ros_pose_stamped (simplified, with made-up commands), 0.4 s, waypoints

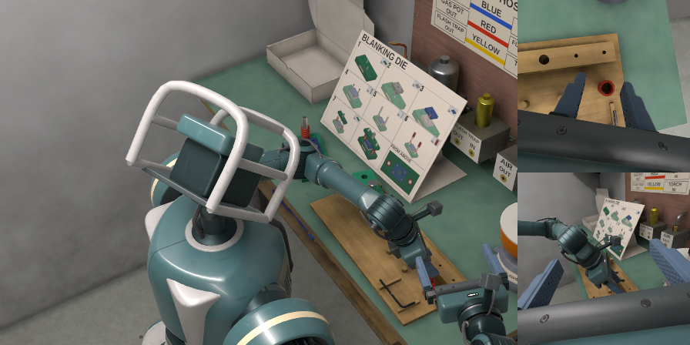R 415 -166 336, 32 95 -7, 94 -31 10, 110. L 491 -9 111, 48 -15 -86, -30 -95 0, 44. Base. Camera -130 -765 1275, 23 70 -67, 92 -39 -9
right_pose: {position: {x: 0.4145, y: -0.1663, z: 0.3358}, orientation: {x: -0.570, y: -0.457, z: -0.574, w: 0.368}}
right_gripper: {position: 0.1100}
left_pose: {position: {x: 0.4910, y: -0.0086, z: 0.1113}, orientation: {x: 0.954, y: -0.149, z: 0.258, w: 0.038}}
left_gripper: {position: 0.0445}
base: {forward: 0.0000, left: 0.0000, turn_left: 0.000}

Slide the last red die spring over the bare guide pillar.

left_pose: {position: {x: 0.4917, y: -0.0188, z: 0.1011}, orientation: {x: 0.951, y: -0.160, z: 0.259, w: 0.043}}
